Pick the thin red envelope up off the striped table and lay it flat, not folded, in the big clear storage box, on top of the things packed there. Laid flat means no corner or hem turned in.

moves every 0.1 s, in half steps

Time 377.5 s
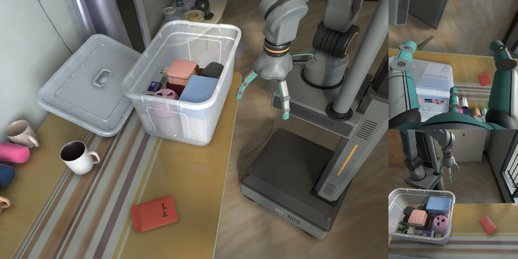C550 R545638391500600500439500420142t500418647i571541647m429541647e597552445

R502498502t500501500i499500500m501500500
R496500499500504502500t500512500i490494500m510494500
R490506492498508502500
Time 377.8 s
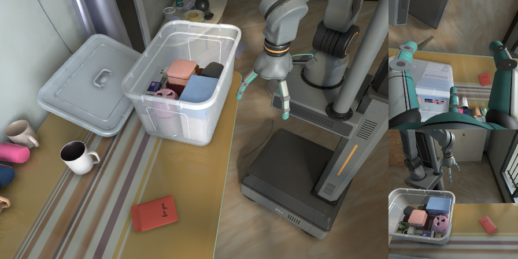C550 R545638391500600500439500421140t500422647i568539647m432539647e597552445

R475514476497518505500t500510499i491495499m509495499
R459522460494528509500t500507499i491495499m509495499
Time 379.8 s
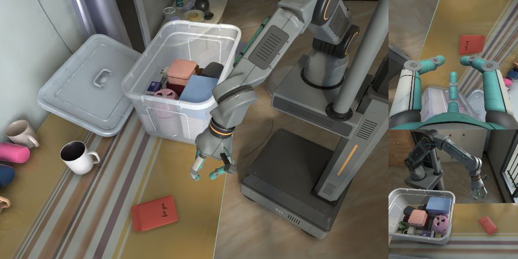C550 R495662345466592482408471527038t500472646i523513646m477513646e567583412

R427528449474542507500
R429528450474542507500
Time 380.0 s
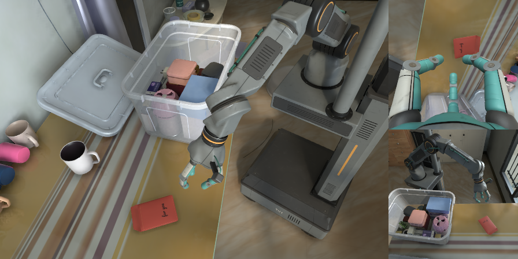C550 R489665341463591480412472539043t500470646i525515647m475515647e564589409

R430530454472542506500
R429532458472540506500
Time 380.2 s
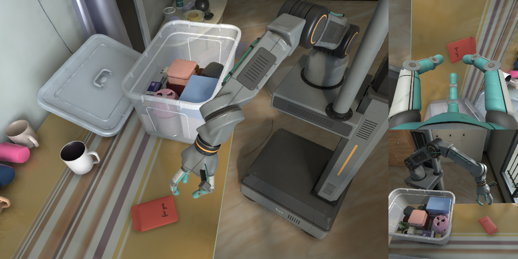C550 R484666337460589479416474548043t500470647i525515647m475515647e561595406

R430534466470540506500
R430536473471540504500
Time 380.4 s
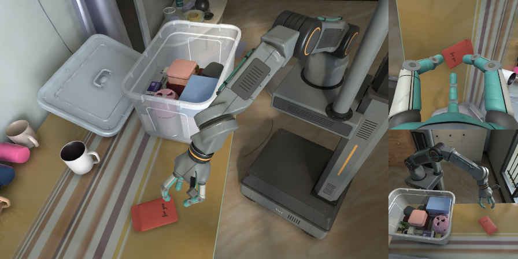C550 R479669334456587477423477559043t500470647i526515647m475515647e559601404

R433540479471540504500
R432542485469538503500
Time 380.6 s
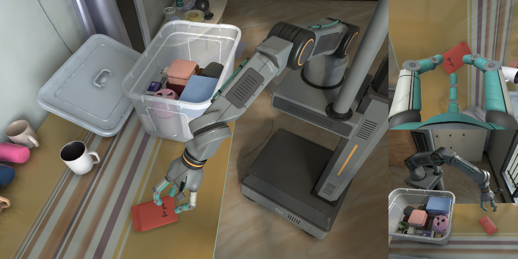C550 R472673331452584475432483571043t500470647i526515647m474515647e556608403

R432546491469538503500
R435548498467536503500
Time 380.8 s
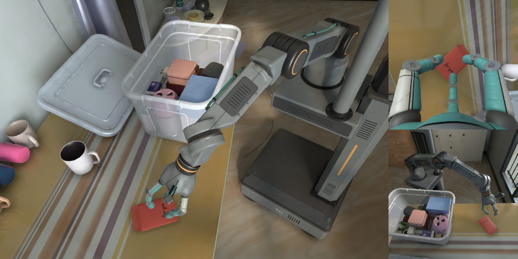C550 R466676330449582473440489579043t500470647i526515647m474515647e553614402

R436552504467536503500
R438554511467534503500
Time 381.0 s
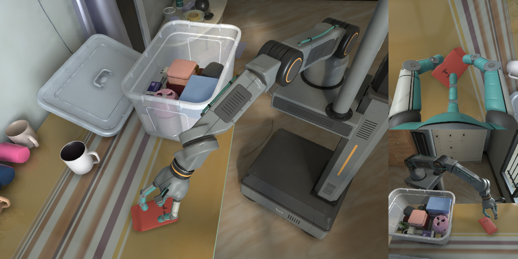C550 R461681329446579471448496586043t500470647i526515647m474515647e551619402

R446548513471530502500
R461538512477524501500
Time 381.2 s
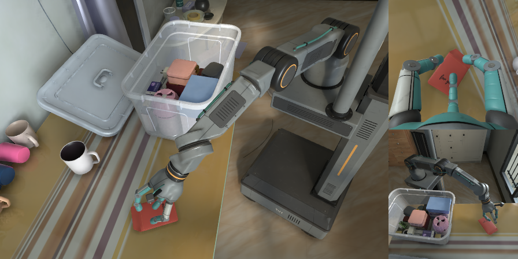C550 R456685330443576470457503590043t500470647i526515647m474515647e549624403

R475524511485516501500
R486512507
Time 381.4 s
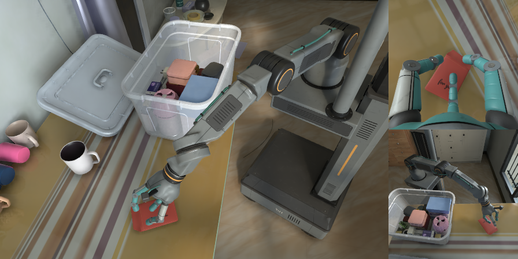C550 R453688331441575469462508592043t500470647i526515647m474515647e548627403

hold
hold
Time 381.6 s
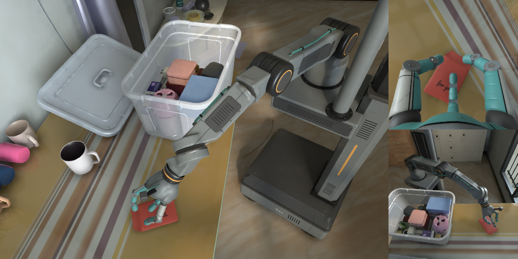C550 R452688331441574469463509592043t500470647i526515647m474515647e547628403

hold
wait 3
R503496503
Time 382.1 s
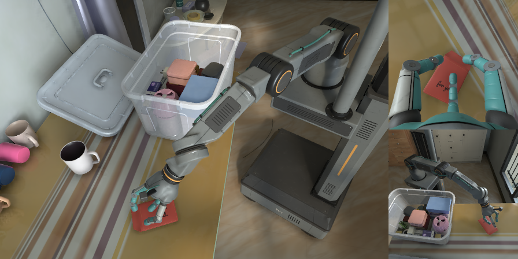C550 R452688331440574469463509592043t500470647i526515647m474515647e547628403

hold
R503494505
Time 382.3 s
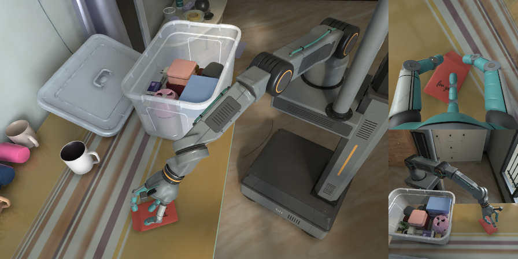C550 R452688331440574469463509592043t500470647i526515647m474515647e547628403

hold
hold
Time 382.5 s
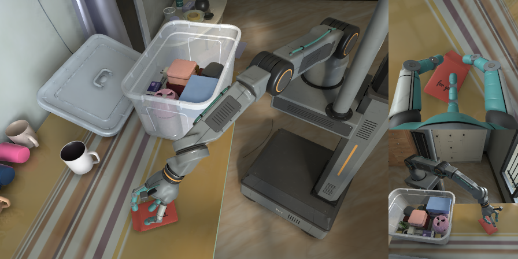C550 R453688331440574469463509592043t500470647i526515647m474515647e547627403

hold
R502500502
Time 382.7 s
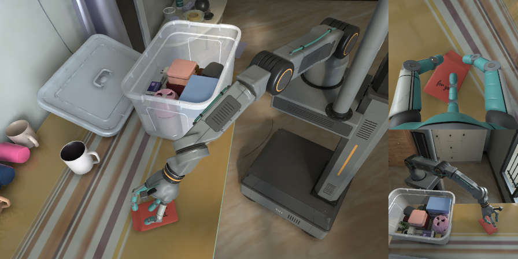C550 R452688331440574469463509592043t500470647i526515647m474515647e547627403

R503510503
R505524505
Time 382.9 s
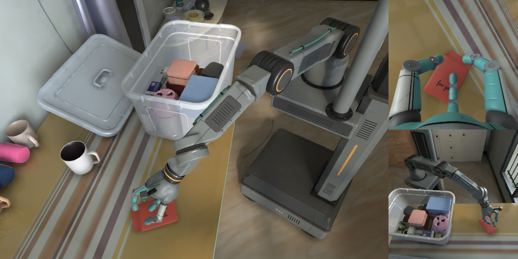C550 R453689331440574469463509592043t500470647i526515647m474515647e547627403

R505540507
R508548510498500500500
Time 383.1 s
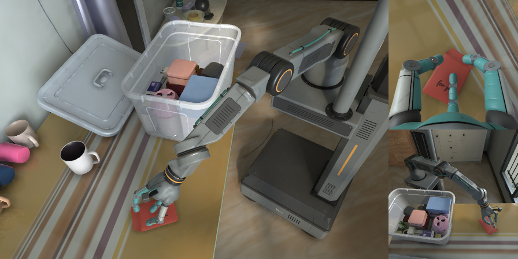C550 R453692332440574469463509592043t500470647i526515647m474515647e547627403

R517544508497498495500
R532530505494498489500
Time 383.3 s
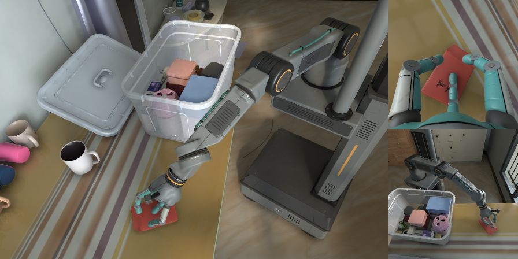C550 R454695332441574468463510592043t500470647i526515647m474515647e547628403

R554514497491494477500
R575504492486492468500
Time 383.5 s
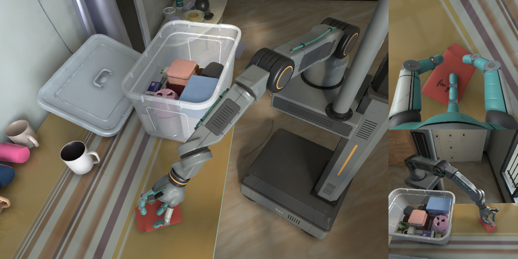C550 R458697332446577465462515591043t500470647i526515647m475515647e547625404

R597502488482488461500
R607498487479486463500
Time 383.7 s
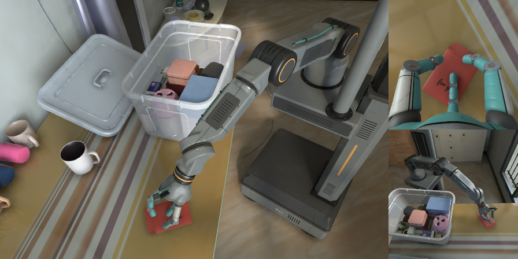C550 R466698331456580460461523589043t500470647i526515647m476515647e548620405

R612498485476484468500m498500500
R609496487475484476500
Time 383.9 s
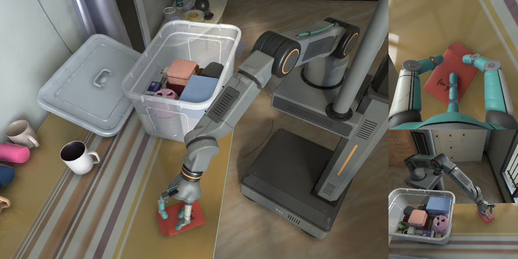C550 R475698329464581453460532586043t500470647i526515647m475515646e550614406

R598496491477484485500
R585496494479486491500m498501500
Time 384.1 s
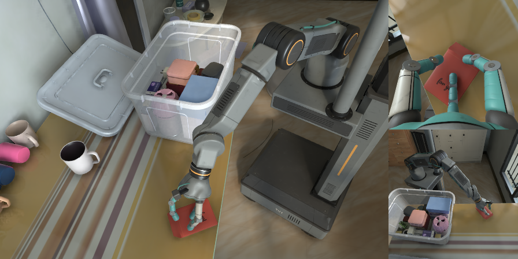C550 R482698329469580448458537583043t500470647i526515647m475514646e552608407

R573496495480488496500m498501500
R564496496482490498500
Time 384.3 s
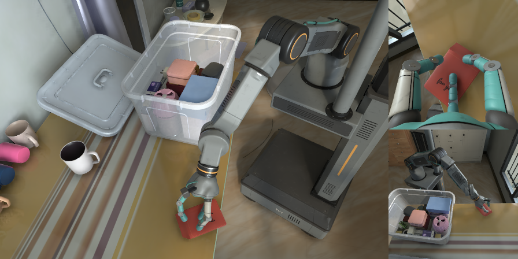C550 R489698328473577442455543578043t500470647i526515647m474515646e553604408

R552492497484492501500
R541488499485494501500m498501501
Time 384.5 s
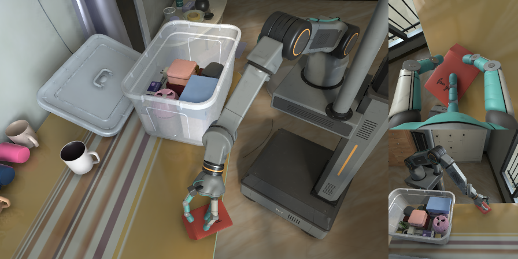C550 R493697327474575439454546576044t500470647i526515647m474515646e555602408

R532482505487498503500
R528478510489500506500
